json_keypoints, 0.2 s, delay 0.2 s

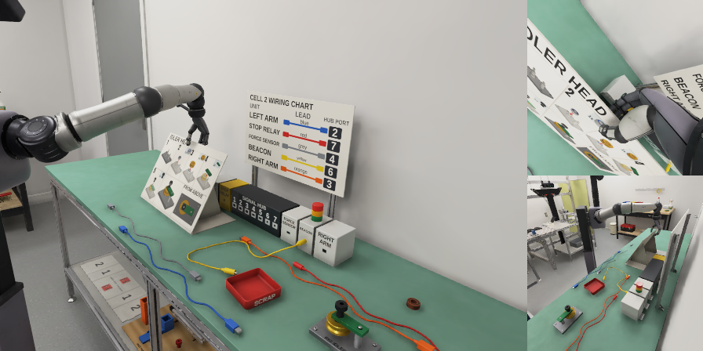R 518 -422 251, -38 34 -86, 64 -58 -51, 25, tips 13 21 104, 18 59 105, 3 58 105, -10 57 103. Base. Camera -777 -834 585, 94 9 -32, 11 -99 4
{"arm": {"points": [563.0, -462.7, 354.9, 503.8, -408.7, 262.8, 532.2, -434.6, 240.2], "thumb": [13.0, 21.0, 104.4], "index": [17.9, 58.7, 105.0], "middle": [3.3, 57.7, 105.2], "ring": [-10.5, 57.3, 102.5]}, "base": [0.0, 0.0, 0.000]}

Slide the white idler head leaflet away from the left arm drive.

{"arm": {"points": [563.1, -462.6, 354.9, 507.8, -412.3, 259.7, 528.2, -431.0, 243.4], "thumb": [13.0, 27.2, 104.5], "index": [17.9, 52.1, 105.0], "middle": [3.3, 49.5, 105.2], "ring": [-10.5, 47.1, 102.5]}, "base": [-0.1, -0.1, 0.000]}
